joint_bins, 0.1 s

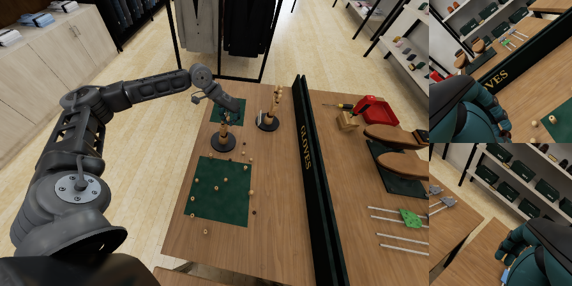R joints 36 106 -28 131 -110 78 -103, 422 -458 1123, 0 1 -100, 76 -65 0, 56, tips 15 11 124, 24 82 125, 6 82 125, -10 41 66. L joints 38 77 -37 102 102 -59 -37, 520 380 1015, 5 -3 -100, -64 77 -5, 6, tips 15 -35 124, 24 -57 125, 6 -56 125, -10 -42 56. Torso joints 369. Base. Head 53 56. Camera 203 57 1521, 34 45 -83, 80 -60 0

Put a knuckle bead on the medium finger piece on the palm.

128 128 128 128 128 128 128 148 128 128 128 128 128 128 128 128 128 128 128 128 135 124 128 115 130 120 121 0 128 128 128 128 128 128 128 128 128 128 128 128 128 128 128 128 128 128
